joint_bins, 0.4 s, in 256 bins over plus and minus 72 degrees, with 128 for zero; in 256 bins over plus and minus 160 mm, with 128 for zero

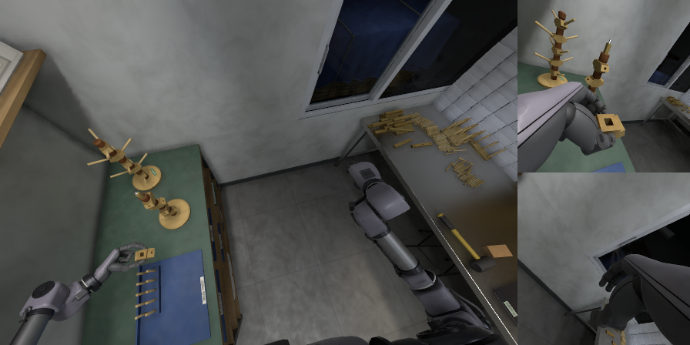R joints -20 40 130 0 -65 20, 418 -435 370, 19 -39 -90, 98 6 18, 43, tips 15 18 124, 23 76 125, 5 76 125, -11 40 66, -27 38 59. L joints -23 59 78 141 -52 -38, 327 434 231, 0 -84 -54, -100 -1 1, 29, tips 15 -24 124, 22 -68 125, 5 -68 125, -12 -43 56, -28 -41 51. Torso joints 742. Base. Camera 221 -13 985, 43 -9 -90, -21 -98 0

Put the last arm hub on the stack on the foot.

128 128 128 128 128 128 115 128 128 128 128 128 128 128 128 128 128 128 128 128 128 128 152 127 119 111 120 149 38 128 128 128 128 128 128 128 128 128 128 128 128 128 128 128 128 128 128 128
